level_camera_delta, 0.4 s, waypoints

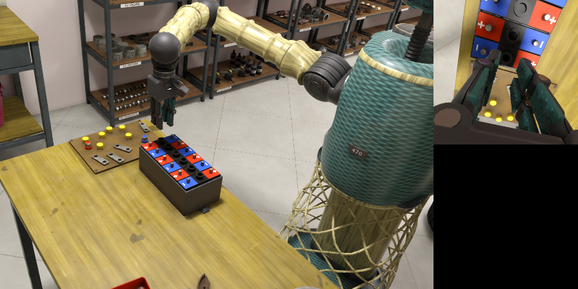R -97 658 1055, 0 100 0, -77 0 -64, 25. Base. Camera 835, 6 57 82, 99 -11 0

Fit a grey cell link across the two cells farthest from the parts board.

R500500500500500500500 B500500482
